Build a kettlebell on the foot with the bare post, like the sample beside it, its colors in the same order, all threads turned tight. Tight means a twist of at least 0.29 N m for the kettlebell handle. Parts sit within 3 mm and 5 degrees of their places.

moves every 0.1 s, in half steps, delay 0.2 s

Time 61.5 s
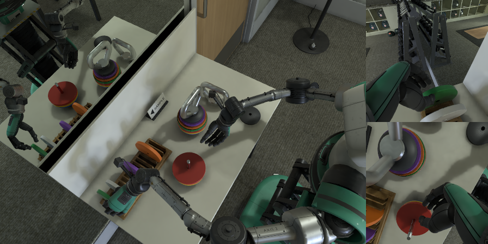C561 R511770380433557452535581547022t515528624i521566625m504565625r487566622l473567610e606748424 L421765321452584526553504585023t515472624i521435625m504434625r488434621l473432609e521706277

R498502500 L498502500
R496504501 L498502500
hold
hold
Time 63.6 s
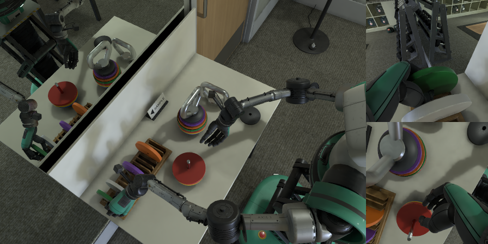C561 R510771380433557452535581547022t515528624i521566625m504565625r487566622l473567610e606748424 L416787324454585526552503585009t517464623i521441625m504438625r487439622l473440609e520718290

Rt500487500i500513500m500513500r500511500l500513500 Lt500494499i500502500m500502500r500501500
Rr500510500l500510500 Lt500493498
Lt500492498i499503500m500502500
Rm500502500 Lt501491497i499505498m500503499r500502499
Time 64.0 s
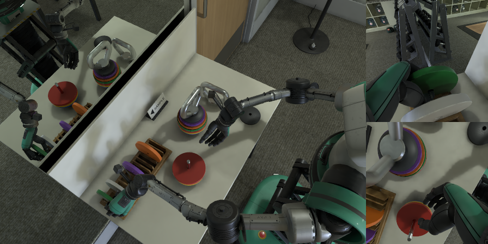C561 R510771380433557452535581547038t515521624i521573625m504574625r487574622l473576610e606748424 L416788324454585526552503585011t516466624i521441624m504438624r487439622l473440609e520719290

Lt501489497i500506498
Lt501488496i500506498
R500498500500500502500 Lt501487495i500506498m500503499
R500494500495500507500 Lt501486495i499507498
R500490498488500512500 L500498500t501485495l500502500
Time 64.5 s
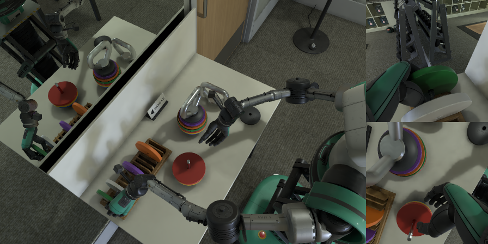C561 R510771380433557452534581548049t515515624i521579625m504579625r487579622l473581610e606748424 L416787324454585526552503585009t516465624i521441625m504440625r487439621l473439609e520719290

R499488496479498518500 L500484500t501484495i500508498
R497484494474496523500 L498464500t501483494i500509497m500504499r501502499
R497482494471496528500 L498444500i500509497m500505498r501503499l500503499
R497480493470496532500 L498420502t501483493i500510496m500506498
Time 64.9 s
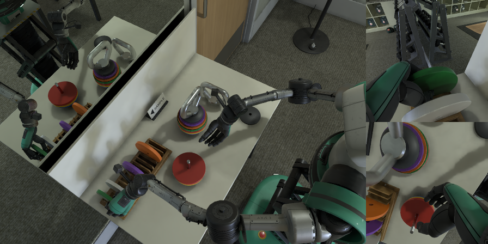C561 R509768379428542445524590537049t515515624i521579625m504579625r487579622l473581610e612753426 L416786323455585525552503585006t516462623i521443625m504440625r487440621l472440610e520718289

R498480492470498534500e547532503 L504400501t502482493l501503499
R500480490470498534500 L507388503t503480492i499511496m501505498
R495480487470498534500 L511382504500502500500t503479491i499512496l501502500e503444473
R493484487470498534500 L519374504500504498500t504478490i499513495e506440466
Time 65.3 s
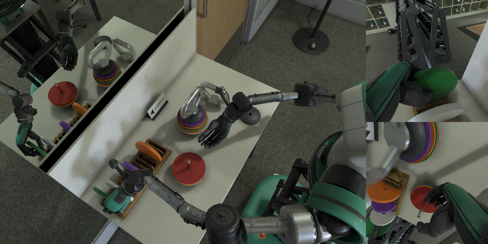C561 R507763377423512438502599517049t515515624i521579625m504579625r487579622l473581610e621760426 L416770324454585525552503585006t515463623i521442625m504442624r488441621l472441609e519710285

R489482486470500534500 L534374510499506496500t505476489i500514494e509440462
R491482483470500534500 L552378518499506494500e511446463
R490480481470500536500 L571390529497508496500t505475489i499515494m500505498r500501500l500502499e513452463
R488482482470502536500 L584402535496510499500t505474488i499516494e515458462
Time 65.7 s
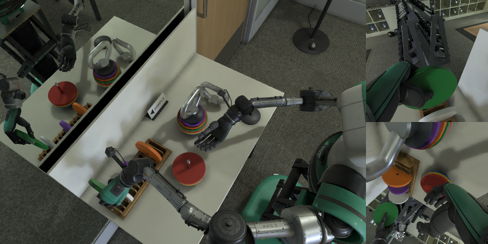C561 R504758374424480438478597495049t515515624i521579625m504579625r487579622l473581610e627767422 L421748326458587526555502584005t515462623i522442625m504442624r488442621l473442609e521699278

R486478480470502534500 L595416539496510499500t505473487i499516493r500502500e516466464
R485480476470502534500 L602428542494510499500t506472486i499517493e515468473
R481478475470504534500e490520457 L608442544494512501500t506471485i498517492m500506497r500502499e512474479
R479474474470504532500e483518442 L611448548495512505500e511476484
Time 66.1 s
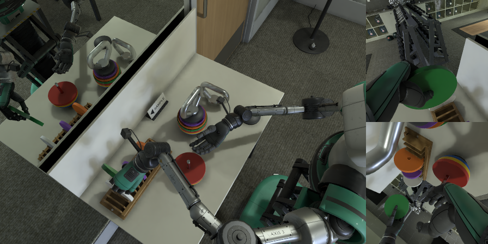C561 R501754370432450446455586476049t515515624i521579625m504579625r487579622l473581610e628772413 L439733333460588525560504580005t515462623i522442625m504442624r488443621l472442609e524692271

R481476473473504528500e481522422 L615458547495512505500t506469484i498519492r500503499e509480492
R485476474476504525500e480518408 L615462549495510505500e507478503
R488478478481502520500e482510426 L615468549495510505500e504478511
R491480483487502515500e482502450 L614472551495510507500i502520491e502476522
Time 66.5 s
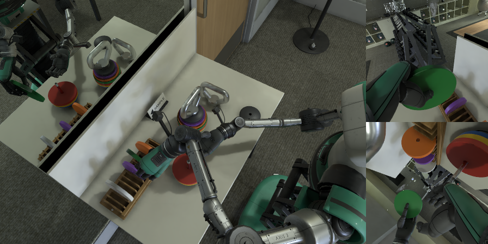C561 R497748366443428461439569462049t515515624i521579625m504579625r487580622l473581610e624776399 L461726343459588525566510575005t515462623i518442625m504443624r488444620l472443608e526688269

R496488491494502509500e489500476 L608476555495510505500e500476533
L602480556497508505500e498478543
L589484550496506503500e499478547
L573486543e501478549
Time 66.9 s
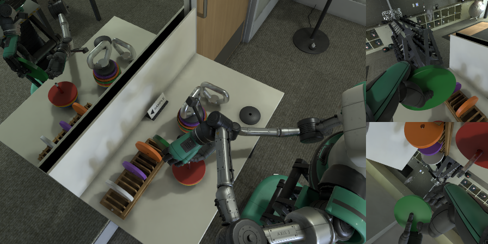C561 R495745363449421466433562458049t515515624i521579625m504579625r487580622l473581610e622776392 L482723353457587524570515570005t515462623i520442625m504443624r488444621l472443608e526683275

L555488534e502482542
L542490527500502502500t507468483m501505498e500492533
L525490514e500498520
L511490504e501496506
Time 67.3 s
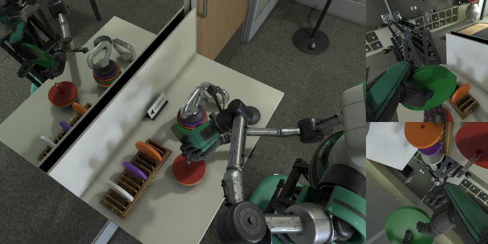C561 R495745364449421466433562458049t515515624i521579625m504579625r487580622l473581610e622776392 L494723361457587524571516569005t515462623i520442625m504443624r488444621l472443609e526680283

Le502496500
hold
hold
hold
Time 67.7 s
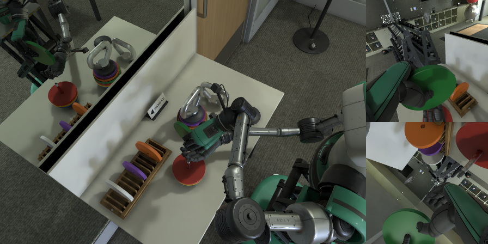C561 R495745363449421466433562458049t515515624i521579625m504579625r487580622l473581610e622776392 L495723362457587524571517568005t515462623i520442625m504443624r488444621l472443609e526680284

R504496499 L506488499
R506494499 L508486498
hold
Lt508468483l499500500
hold
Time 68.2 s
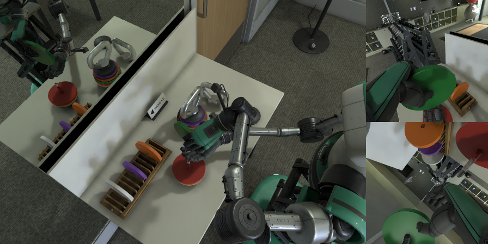C561 R496745364449421466433562458049t515515624i521579625m504579625r487580622l473581610e622776392 L495722362457587524571516568005t515462623i520442625m504443624r488444621l472443609e526680284

hold
R504494501502496498500t500505500i500496500m500496500r500495500l500498500 L506496499m500505498l501501500
R505490503503492495500t500511500i500490500m500490500r500490500l500492500 L506502499
R503488506505488495500t500512500i500488500m500488500r500488500l500490500 L506508499
R503488507507488493500t500511500i500488500m500488500r500487500l500490499 L504510499
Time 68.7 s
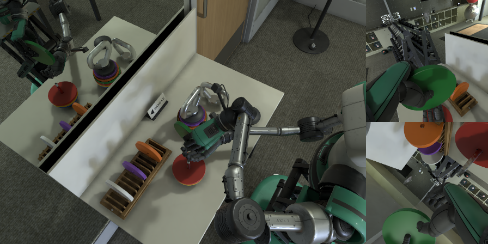C561 R496744364448423464436563457040t515520624i521574625m504575625r487574622l473578610e622775395 L495723362457587524571516568005t516462623i520442625m504443624r488444621l472443609e526681284

R502488508507490493500t500510500i500489500m500489500r500492500l500490500 L504510497
R503490504505492495500t501507498i499495499m500498499r500495500l500492500 L504504497
R502492502t502517494i499490496m500498498r500497500 L506496497
Rt503527487i499483493m500494496
